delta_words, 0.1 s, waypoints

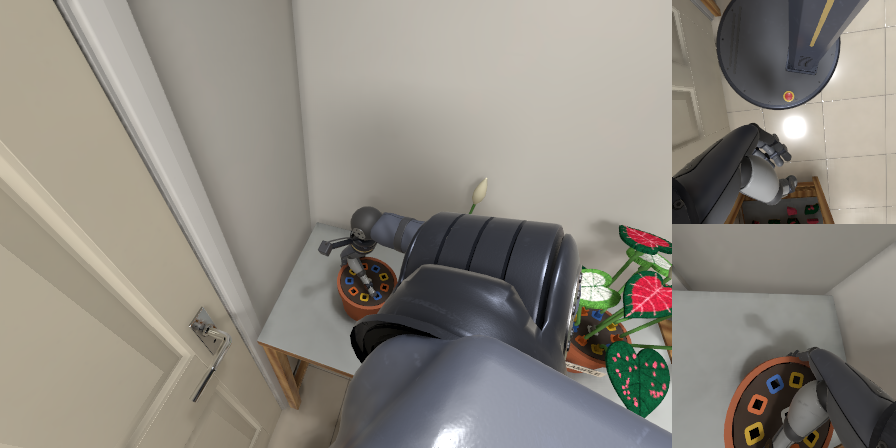R 59 742 444, 23 86 -45, -40 51 76, 96, tips 13 -31 114, 23 113 121, 4 113 124, -13 111 120, -28 105 102. L -50 1041 -417, 22 59 -77, 9 -80 -59, 21, tips 15 -29 124, 21 -64 125, 4 -65 125, -12 -65 122, -28 -67 109. Base. Head -56 49. Camera 1635, 0 75 66, 100 0 0

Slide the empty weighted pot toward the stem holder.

R right 2 up 2 near 1 tipnear 1 cw 1 tipright 1t500500500i498492503m500494502r500496501l500499500 L right 1 near 1 tipaway 0 open 1t500500500i500500500m500500501l500500500 B500500500 E503499
